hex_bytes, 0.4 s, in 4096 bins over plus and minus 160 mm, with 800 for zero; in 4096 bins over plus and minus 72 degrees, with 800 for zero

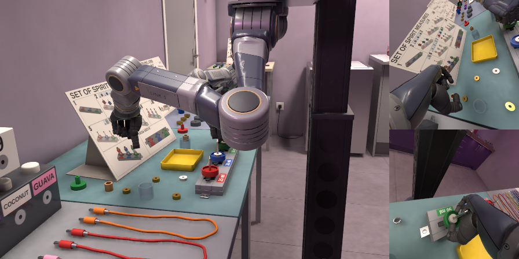R 84 396 1161, 9 100 5, 52 0 -86, 17, tips 16 24 106, 17 70 107, 6 43 74, -10 41 63, -21 39 59. L -172 314 924, 0 100 0, 25 0 -97, 17, tips 17 -24 107, 17 -69 108, 6 -43 74, -10 -40 66, -22 -39 60. Base. Camera 447, -1 28 96, 100 4 0

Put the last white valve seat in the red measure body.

828801648800800800D1C80080080080080080080080080080080081C800800800800800800800800800D2A800800800800800800800800800800800800800800800800800800
